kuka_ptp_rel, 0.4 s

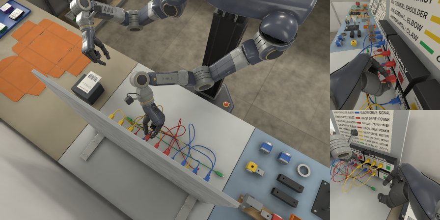R joints 79 52 -36 91 95 -101 -5, 415 -364 272, -1 62 -79, 96 23 17, 12, tips 15 28 124, 15 66 125, 7 44 75, -9 40 66, -22 40 59. L joints -48 55 6 56 -60 -107 128, 575 -29 180, 60 3 -80, 4 -100 -1, 4, tips 14 -33 124, 16 -59 126, 7 -45 63, -10 -43 56, -22 -42 51. Torso joints 530. Base. Camera 738 181 1056, -31 -23 -92, -54 84 -3

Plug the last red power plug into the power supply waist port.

R: GRIP(12.6)
L: PTP_REL {A1 0.44, A2 1.60, A3 0.74, A4 -1.83, A5 0.82, A6 -0.32, A7 -0.60}
L: GRIP(0.0)
